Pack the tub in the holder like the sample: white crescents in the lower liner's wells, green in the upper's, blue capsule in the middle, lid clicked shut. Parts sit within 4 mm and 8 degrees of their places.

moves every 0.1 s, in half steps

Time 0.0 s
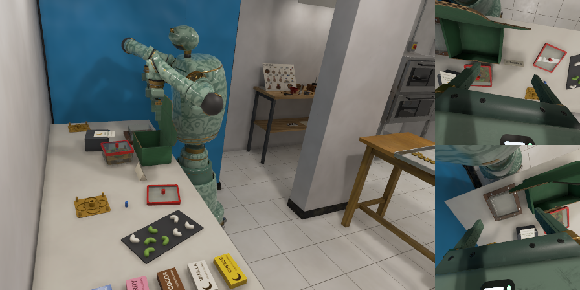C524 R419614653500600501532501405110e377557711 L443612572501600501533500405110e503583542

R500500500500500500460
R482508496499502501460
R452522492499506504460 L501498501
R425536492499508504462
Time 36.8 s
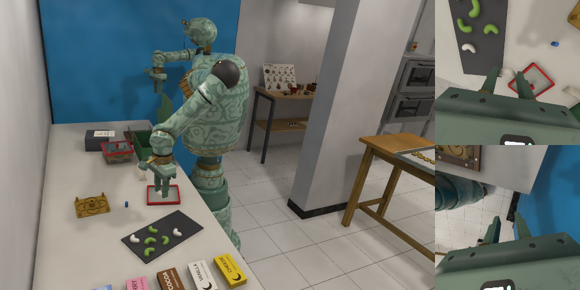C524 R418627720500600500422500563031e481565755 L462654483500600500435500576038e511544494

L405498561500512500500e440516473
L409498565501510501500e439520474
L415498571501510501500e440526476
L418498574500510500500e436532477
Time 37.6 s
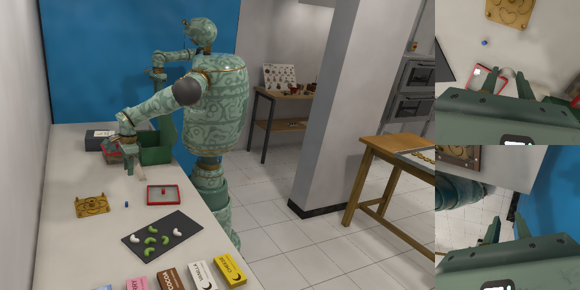C524 R418627720500600500422500563031e481565755 L428652513500600500448500585038e482558484

L432496588500510500500
L434496592501510501500
L435498590501510501500
L442498594501512501500
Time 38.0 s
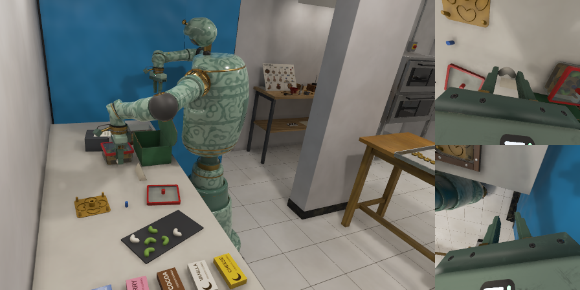C524 R418627720500600500422500563031e481565755 L412652535500600500456500590038e463573485

L450496599499512501500
L454496603500510500500
L455496601501510501500
L462498603501510501500e415546562
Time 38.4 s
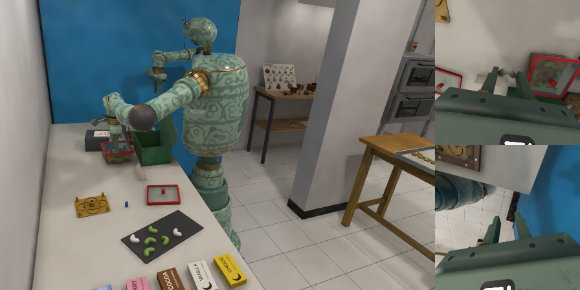C524 R418627720500600500422500563031e481565755 L403651554500600500463500593038e444588495

L467498604500508500500e415534568
L470496607500506500500
L474496608
L478496609
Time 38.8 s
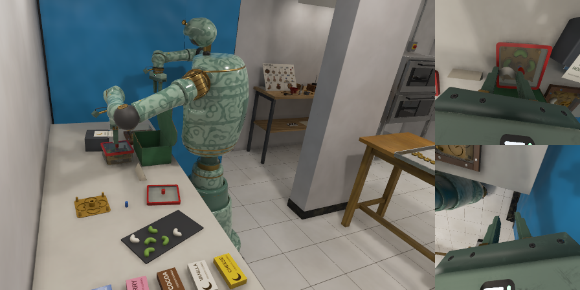C524 R418627720500600500422500563031e481565756 L395651580500600500467501594038e426595512

L481496609
L487496609
L494496610
L496496610
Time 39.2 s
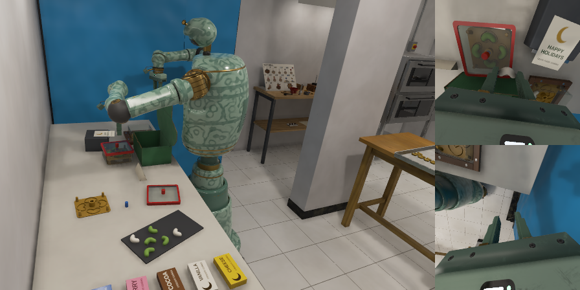C524 R418627720500600500422500563031e481565756 L393650601500600499467501594038e414597532

L496496610
L502494610
L511496610
L513498610e493506602
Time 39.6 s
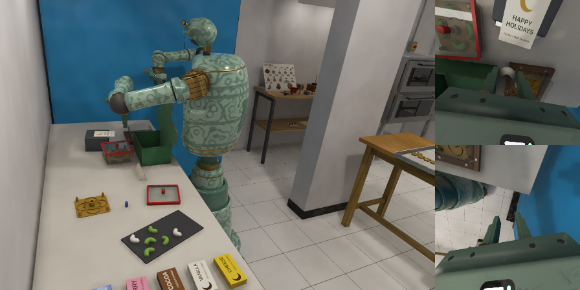C524 R418627720500600500422500563031e481565756 L393649628500600499467501594038e408597555

L515500609e502508602
L518510603
L522524593
L518538565
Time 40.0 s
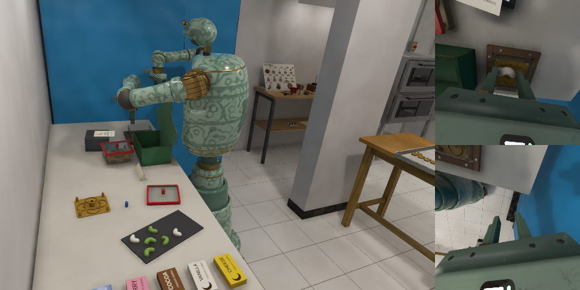C524 R418627720500600500422500563031e481565756 L397652650500600499467501594038e410598577

L511544535
L503530511
L501512501
hold
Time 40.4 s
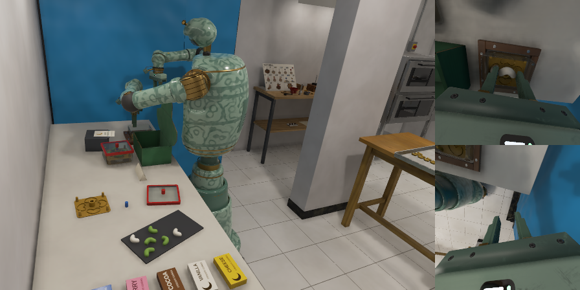C524 R418627720500600500422500563031e481565756 L398658653500600499467500594038e413602582

hold
L499516499
L499536499501498501500
L503554500
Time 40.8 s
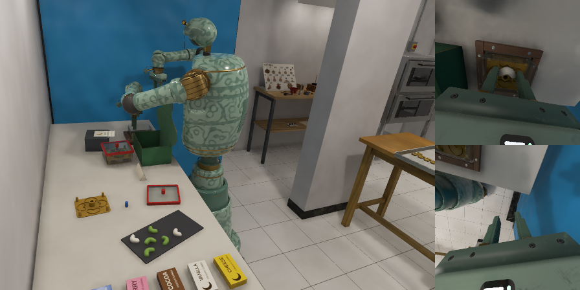C524 R418627720500600500422500563031e481565756 L398663653499600500466500594038e414604582

L503562500
L501556499
L501544499
L501528499
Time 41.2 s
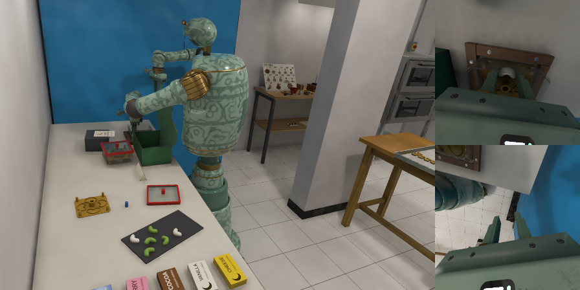C524 R418627720500600500422500563031e481565756 L398674653499600500466499594038e417610583

L501514499
hold
L500502500500500500508
hold
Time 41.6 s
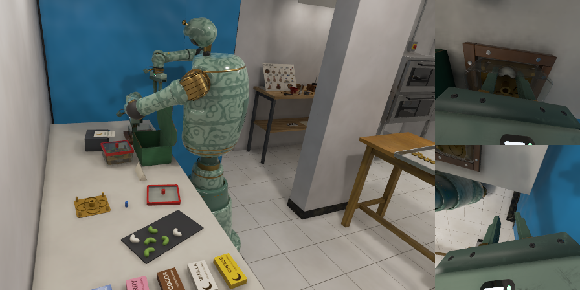C524 R418627720500600500422500563031e481565756 L398675653499600500466499594038e418611583

hold
hold
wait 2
L500464500
L500428500
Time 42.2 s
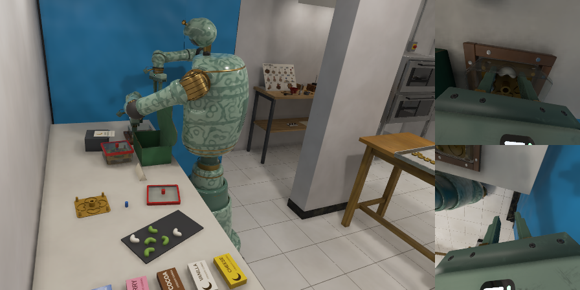C524 R418627720500600500422500563031e481565756 L398673653499600500466499594046e417610583

L499404496500498500500
L497398489500496500503
L489410462500494500500
L486434434500492497500
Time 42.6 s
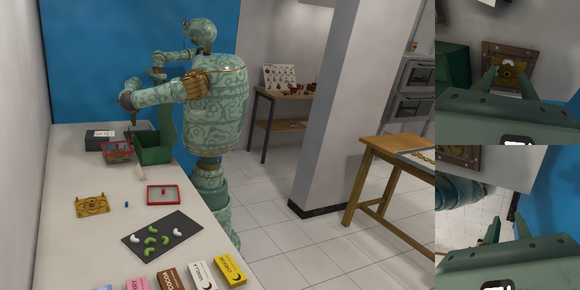C524 R418627720500600500422500563031e481565756 L397655651498600501465499593049e411600577

L485466408500490497500
L487494396499490499500
L491508388499490499500
L496510388500490500500
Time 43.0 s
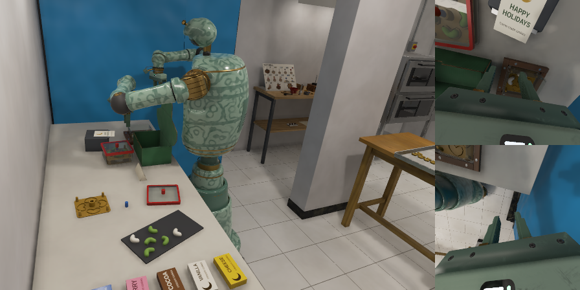C524 R418627720500600500422500563031e481565756 L394649631499600501458499591049e408598556

L502508388500490500500
L506508390499490499500
L508510388499490499500
L511512388499490499500e545502402
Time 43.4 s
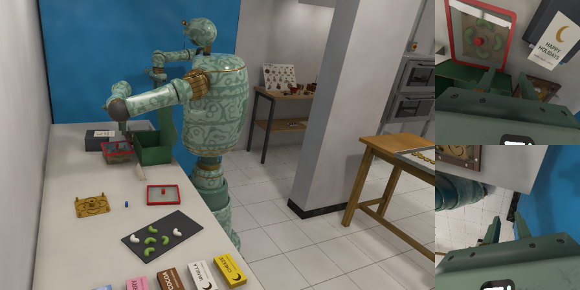C524 R418627720500600499422500563031e481565756 L395651607499600501451499587049e414598533

L516510388499490499500e550500404
L520508389499490499500
L523510392499490499500
L525508393499492499500
